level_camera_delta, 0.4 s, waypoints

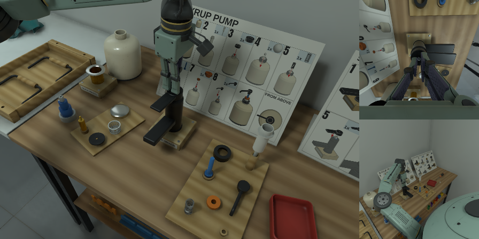R 6 405 500, 0 100 0, -51 0 -86, 8. Camera 589, 4 73 68, 100 -5 0

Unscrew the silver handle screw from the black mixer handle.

R500500500500500500515
